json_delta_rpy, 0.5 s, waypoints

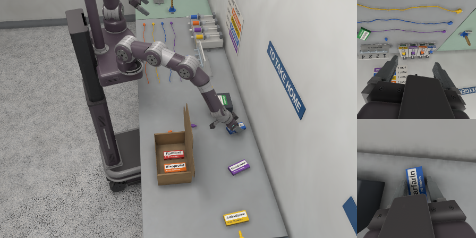R 547 -513 874, 60 4 -80, 8 -100 0, 53. L 300 406 1136, 68 1 -73, 23 94 23, 94. Base. Camera -116 -1465 2186, 21 63 -75, 95 -32 0

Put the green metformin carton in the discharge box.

{"right": {"position": {"x": 1.9, "y": 0.3, "z": -1.8}, "rotation": {"roll": 0.0, "pitch": -0.2, "yaw": 0.0}, "grip": 0.50}, "left": {"rotation": {"roll": 0.0, "pitch": -0.1, "yaw": 0.0}}, "base": {"forward": -0.1, "left": 0.0, "turn_left": 0.0}}
